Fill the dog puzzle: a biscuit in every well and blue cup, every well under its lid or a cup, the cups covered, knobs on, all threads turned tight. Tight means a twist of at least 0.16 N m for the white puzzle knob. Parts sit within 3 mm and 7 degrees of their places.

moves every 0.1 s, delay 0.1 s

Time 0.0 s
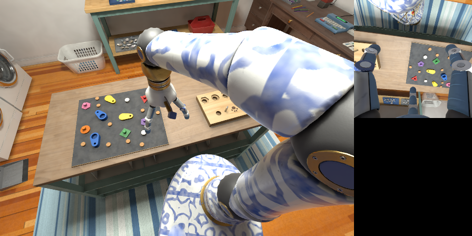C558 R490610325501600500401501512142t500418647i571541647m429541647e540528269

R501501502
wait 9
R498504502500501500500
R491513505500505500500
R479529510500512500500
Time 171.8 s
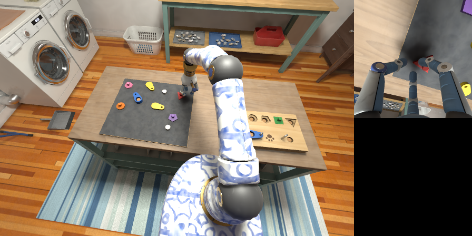C559 R513677406501600500404501526029t500477646i519511647m480512646e532580336

R485502506
R495501502
hold
hold
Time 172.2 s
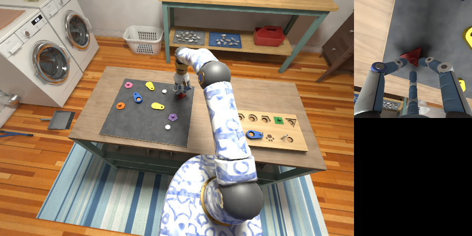C559 R507678408501600500404501526029t500477646i519511647m480512646e529583336

R500501500500499500500
hold
R501504500
R501509501
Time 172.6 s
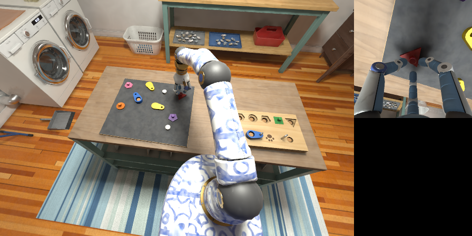C559 R507678408501600500403501526029t500477646i519511647m480512646e529583337

R501513501
R500514500
R500512500
R500509500
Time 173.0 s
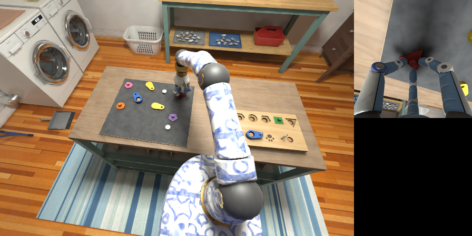C559 R508683408501600500403501526029t500477646i519511647m480512646e529587338

R500506500
R500503500
hold
hold
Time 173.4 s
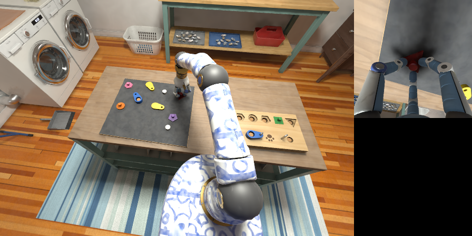C559 R508684408501600500403501526029t500477646i519511647m480512646e529587338

Rt500505500i496498500m504497500
hold
Rt500505500i495497500
Rt500505500i495497500m504498500
Rt500505500i495497500m504498500
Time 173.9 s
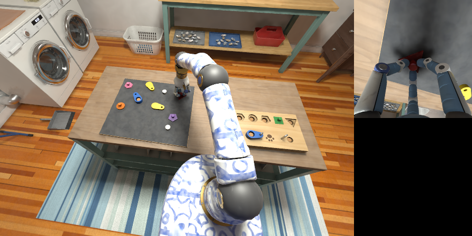C559 R508684408501600500403501526020t500482647i515509647m484509646e529587338

Rt500499500i500500499m504498500
Rt500502499i497498498m501499499
Rt500505497i493495496m505497497
Rt500509496i489493495m508495495
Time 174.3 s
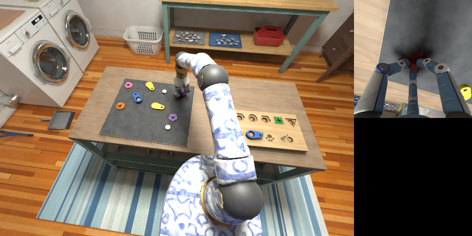C559 R508684408501600500403501526016t500484647i514508647m486508646e529587338

Rt500507497i491495496m507496496
R501496499500501501500m507497497
R504486498
R515480495500505500500
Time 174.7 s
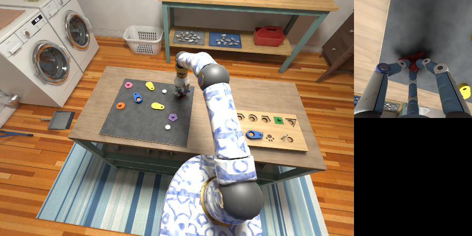C559 R508682408500600500404500526015t500485646i513508647m486508646e530585337

R531481490500510500500
R544485486499514500500
R550489484499516500500e520471487
R552493483499517500500i492493495m508496496
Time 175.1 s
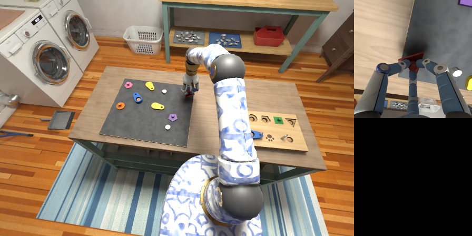C559 R522675403500600500409500542015t500485646i513508647m486508646e536575334

R553495482499518500500t500507497i491493495m509495496
R554496483499518500500m508496496
R554497483500517499500t500506498i493494497m507497497
R553498483500517499500
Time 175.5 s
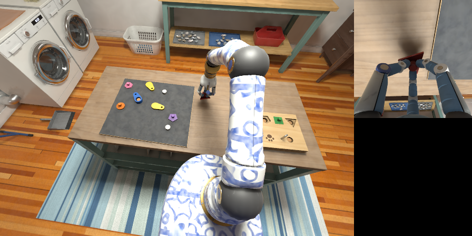C559 R548672395500600501425500567015t500485646i514508647m487507646e548564327

R554498482499518500500
R553498482499518500500i492494496
R553499483499517500500
R553499483500517500500
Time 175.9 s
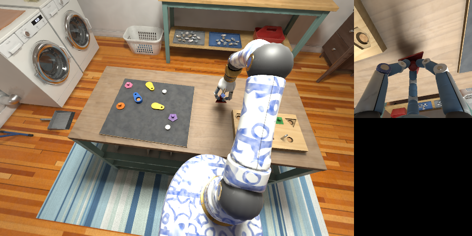C559 R572671387500600500446500584015t500485647i514508647m487508646e558561323

R554499482500518500500
R553499482499518500500
R553499483499517499500
R554500483500517499500
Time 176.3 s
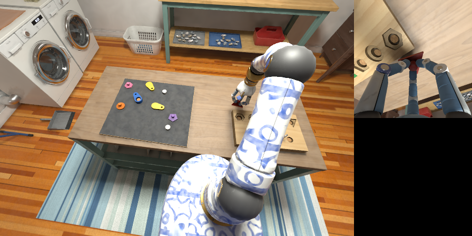C559 R592670380500600500467500594015t500485647i514508647m487508646e565560321

R553500482500518500500
R553500482500518500500
R553500482500517499500
R553500482500517499500
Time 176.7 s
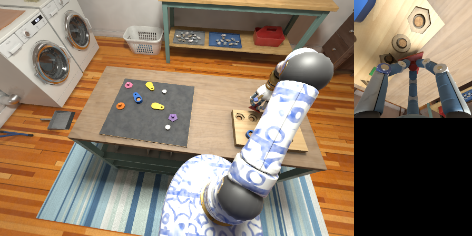C559 R615670373500600500493500600015t500485647i514508647m487508646e575562318

R553500482500518500500
R554500482500518500500
R554501482501517499500m506496497
R553501482501517499500
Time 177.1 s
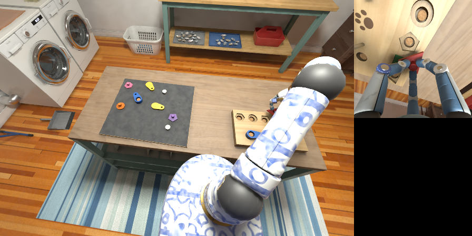C559 R639669365500600499520501598015t500485647i514508647m487508646e585568316

R552502483500517500500
R546505484500516500500t500508496i490494494m507496496
R535509488500512499500t500509496i489493494m508495496
R521508492500507499500m509495495
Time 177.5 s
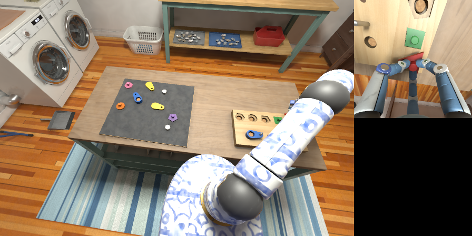C559 R659671358499600499543501590015t500485647i513508647m486507646e597579313

R509505497
Rt500507497i491493495m508496496
R500501500501500499500t500506497i493494496m506497497
hold
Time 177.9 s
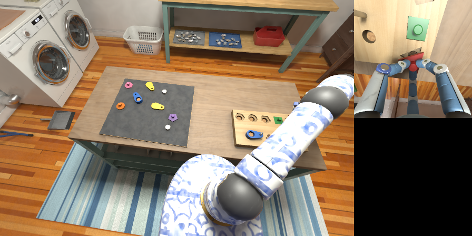C559 R663672357500600500547500588015t500485647i513508647m486507646e600583312

hold
hold
R499509500500497500500
R499516500500494501500
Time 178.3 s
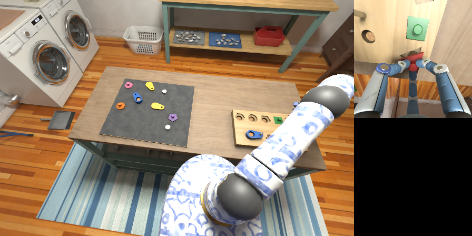C559 R663673357500600500545500589015t500484646i513508647m486507646e600584312

R500515500500495501500
R500511500
R499508500
R499507500
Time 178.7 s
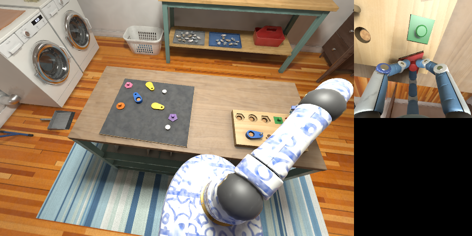C559 R663678356499600500541500591015t500484646i513508647m486507646e601586313

R500507500
R500506500
R500504500
hold
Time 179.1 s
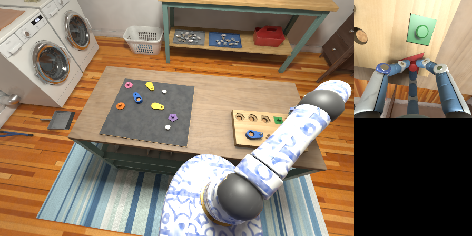C559 R663680356499600500541500591015t500485646i513508647m486507646e602588313

hold
Rt500503499i497497498m503498499
Rt500499500i499500500m501500500
Ri501500500m499500500
Rt500498500i501501500m499501500
Rt500498500i502501500m498501500
Rt500497500i503501500m497501500
Rt500496500i504502500m496502500
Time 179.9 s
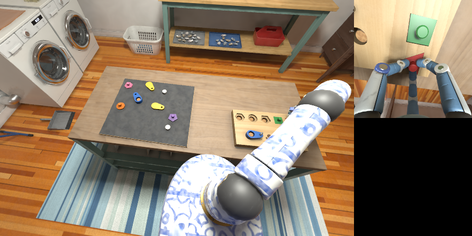C559 R663681356499600500541500591020t500482647i515509647m484509646e602588313

Rm497502500
hold
hold
R500498500
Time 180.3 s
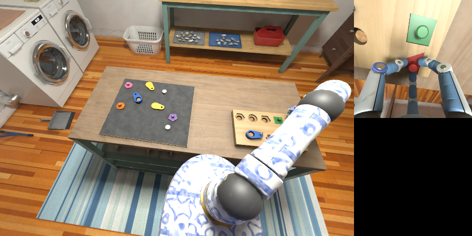C559 R663681356499600500541500591028t500478647i519511647m481510646e602588313

R500493500
R500488500
R500484500
R499487500
